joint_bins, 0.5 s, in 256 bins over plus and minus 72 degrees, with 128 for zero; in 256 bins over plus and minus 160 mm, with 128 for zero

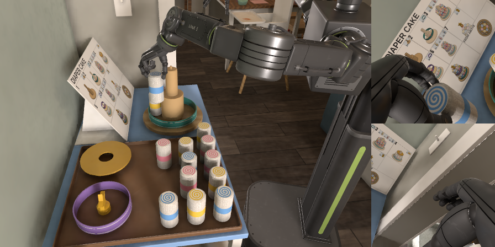R joints 137 71 -110 130 -108 72 -118, 476 -250 1175, 26 0 -97, 97 0 26, 81, tips 13 -10 103, 18 89 104, 3 89 105, -11 90 102, -24 88 86. L joints 111 45 -106 96 77 -61 48, 606 188 1066, -1 1 -100, -99 13 1, 42, tips 12 -13 105, 20 -68 105, 5 -68 105, -8 -35 48, -18 -35 43. Torso joints 714. Base. Camera 331 941 1447, 19 -79 -59, -97 -23 0

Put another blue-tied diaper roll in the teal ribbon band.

128 128 128 128 128 128 128 255 128 128 128 128 128 128 128 128 128 128 128 128 128 128 128 119 106 126 112 120 131 143 86 128 128 128 128 128 128 128 128 128 127 127 127 128 127 128 129 128 128 128
